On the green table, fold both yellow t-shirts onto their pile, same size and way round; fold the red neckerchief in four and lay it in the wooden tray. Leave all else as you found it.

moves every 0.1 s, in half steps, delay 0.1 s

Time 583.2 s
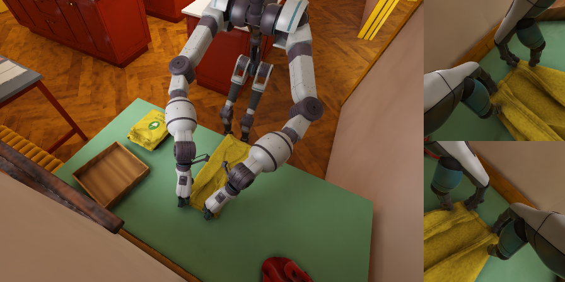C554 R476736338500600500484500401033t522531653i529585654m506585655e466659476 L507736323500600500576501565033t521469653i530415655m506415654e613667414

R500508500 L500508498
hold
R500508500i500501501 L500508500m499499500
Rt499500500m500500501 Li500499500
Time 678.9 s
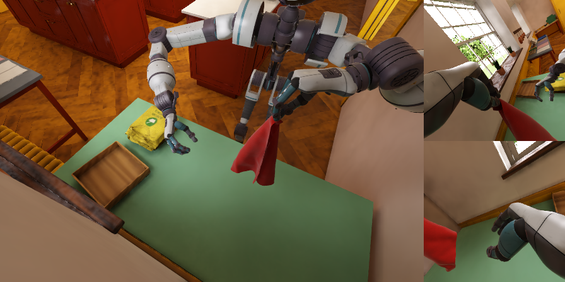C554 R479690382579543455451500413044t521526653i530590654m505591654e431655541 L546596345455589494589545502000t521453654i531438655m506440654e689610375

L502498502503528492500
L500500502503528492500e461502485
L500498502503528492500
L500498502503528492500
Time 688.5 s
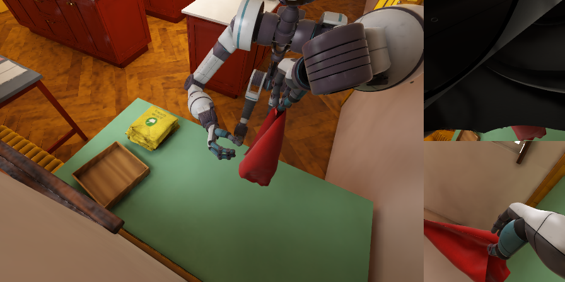C554 R528674367581482444443500418032t521532653i530584654m506585654e479722523 L550594353499600509504509400000t519453654i531440654m506439655e636563381

R521498486
R521498486
R521498486
R519498488
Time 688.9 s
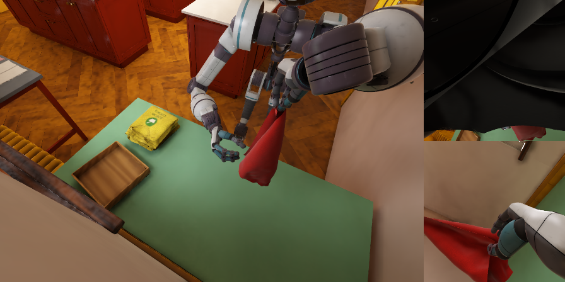C554 R532674364581482444443500418032t521532653i530584654m506585654e484725520 L550594353499600509504509400000t519453654i531440654m506439655e636563381

R521500488
R521500488
R521500490
R517498492
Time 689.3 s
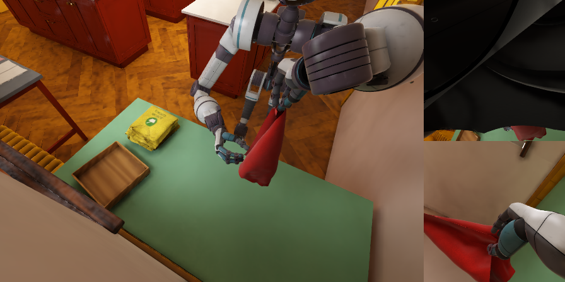C554 R536674361581482444443500418032t521532653i530584654m506585654e489728517 L550594353499600509504509400000t519453654i531440654m506439655e636563381

R514498495
hold
R502500500
hold
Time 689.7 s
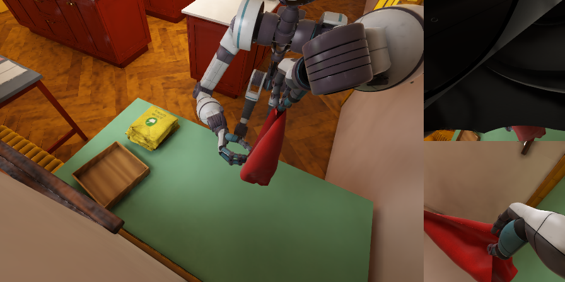C554 R539674360581482444443500418032t521532653i530584654m506585654e491729515 L550594353499600509504509400000t519453654i531440654m506439655e636563381

hold
hold
hold
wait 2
R504500498
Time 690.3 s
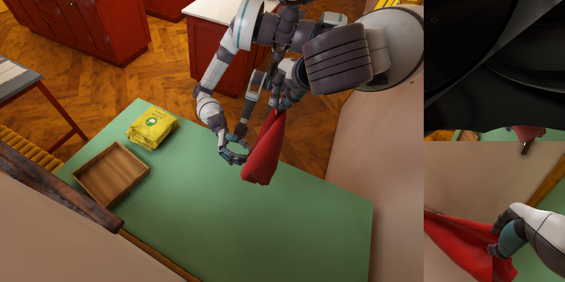C554 R539674360581482444443500418032t521532653i530584654m506585654e491729515 L550594353499600509504509400000t519453654i531440654m506439655e636563381

R508500495
R513500493
R515502493
R518502494
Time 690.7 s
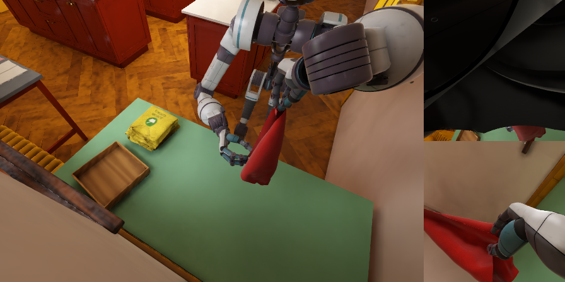C554 R541674359581482444443500418032t521532653i530584654m506585654e493730514 L550595353499600509504509400000t519453654i531440654m506439655e636563381

R518500496500500502500
R516500499
R512500501
hold
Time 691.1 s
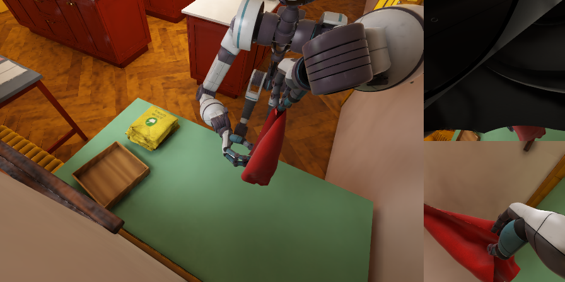C554 R544674359581483444443500418032t521532653i530584654m506585654e497732513 L550594353499600509504509400000t519453654i531440654m506439655e636563381

hold
hold
hold
hold
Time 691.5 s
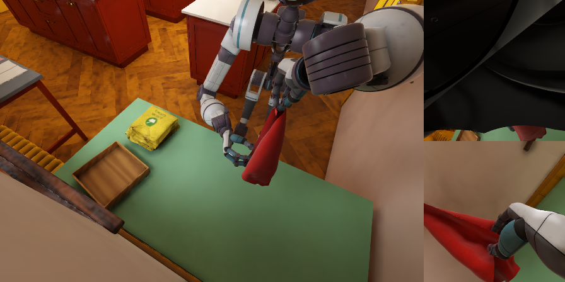C554 R544674359581483444443500418032t521532653i530584654m506585654e497732513 L550594353499600509504509400000t519453654i531440654m506439655e636563381

hold
hold
hold
hold
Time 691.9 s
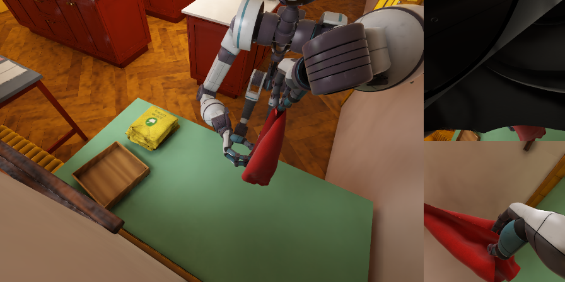C554 R544674359581483444443500418032t521532653i530584654m506585654e497732513 L550594353499600509504509400000t519453654i531440654m506439655e636563381

hold
hold
hold
hold
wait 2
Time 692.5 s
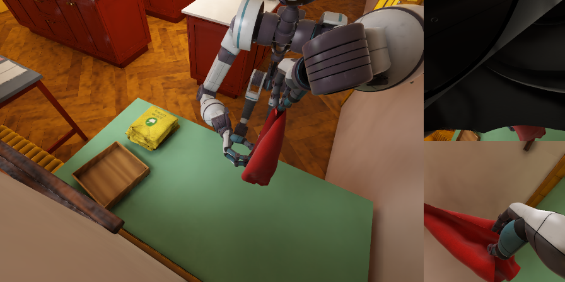C554 R544674359581483444443500418032t521532653i530584654m506585654e497732513 L550594353499600509504509400000t519453654i531440654m506439655e636563381

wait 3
Rt500502500i500498500m500498500
R498498498t500504500i500496500m500496500
Ri500496500m500496500
R496498498500498498500t500504500i500496500m500496500
R494498501t500503500i500496500m500496500
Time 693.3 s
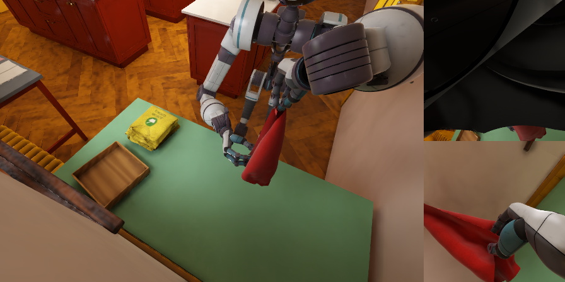C554 R544674359581483444443500418025t522536653i530580654m506581654e496731513 L550594353499600509504509400000t519453654i531440654m506439655e636563381

Rt500503500i500496500m500496500
R494498501t500503500i500496500m500496500
Rt500503500i500495500m500496500
Rt500504500i500495500m500496500
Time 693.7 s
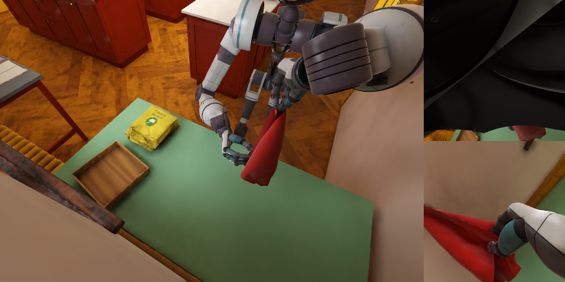C554 R543673359582482445444500417016t522539653i530576654m506576654e494730513 L550595353499600509504509400000t519453654i531440654m506439655e636563381

Ri500495500m500495500
Rt499504500i500495500m500495500
Rt499504500i500495500m500495500
Rt500504500i500495500m500495500
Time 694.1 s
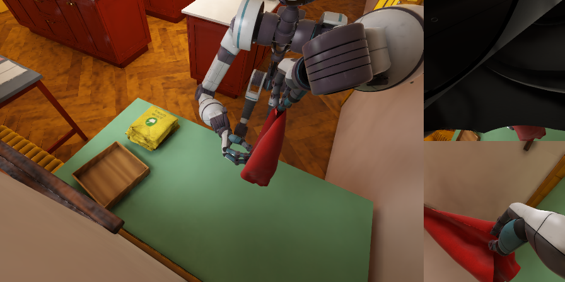C554 R543673359582482445444500417006t521543653i530569655m506570654e494730513 L550595353499600509504509400000t519453654i531440654m506439655e636563381

Rt500504500i500495500m500495500
Rt500504500i500494500m500495500
Rt500504500i500494499m500495500
Rt500505500m500495500
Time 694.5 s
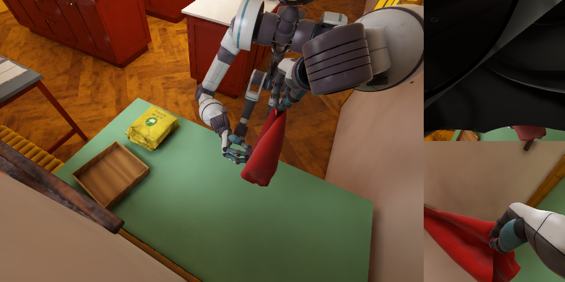C554 R543673359582482445444500417000t521547653i530565655m506564654e494730513 L550594353499600509504509400000t519453654i531440654m506439655e636563381

Rt500506500
Rt500503499i500497499m500499500
Rt501511496i499491497m501497498
Rt502518494i499487495m501494497
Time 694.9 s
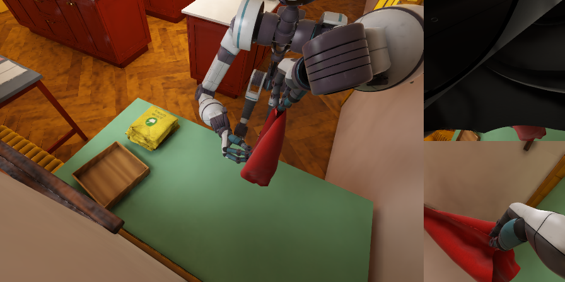C554 R543673359582482445444500417000t521547654i530564655m506561655e494730513 L550594353499600509504509400000t519453654i531440654m506439655e636563381

Rt503523492i499484494m501493497
Rm500493497
hold
hold
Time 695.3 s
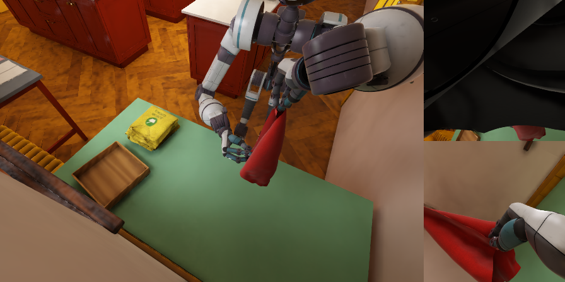C554 R543673359582482445444500417000t521549654i531562655m506560654e494730513 L550594353499600509504509400000t519453654i531440654m506439655e636563381

hold
hold
hold
hold
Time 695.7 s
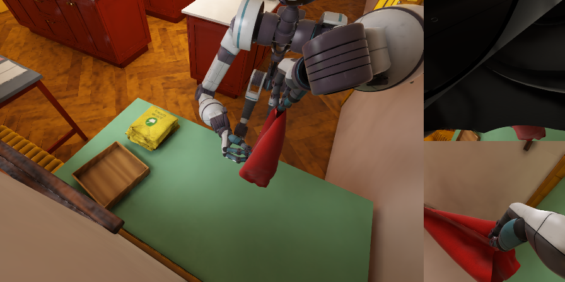C554 R543673359582482445444500417000t521549654i531561655m505559654e494730513 L550594353499600509504509400000t519453654i531440654m506439655e636563381

hold
hold
hold
hold
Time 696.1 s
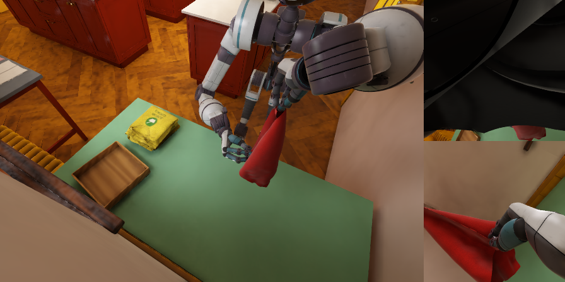C554 R543673359582482445444500417000t521549654i531561655m505559654e494730513 L550594353499600509504509400000t519453654i531440654m506439655e636563381

hold
hold
hold
hold
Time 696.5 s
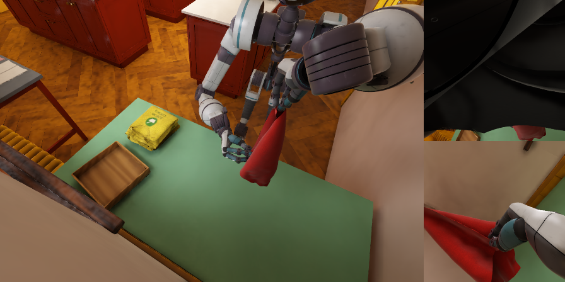C554 R543673359582482445444500417000t521549654i531561655m505559654e494730513 L550594353499600509504509400000t519453654i531440654m506439655e636563381

hold
R490496505502500504500
R481492510505500508500
R467486517507500511500 L502500500500498500500
R460482522509498515500e431464514 L502500500500496500500
R454478524512498517500e417454513 L502500498500496500500e507512493
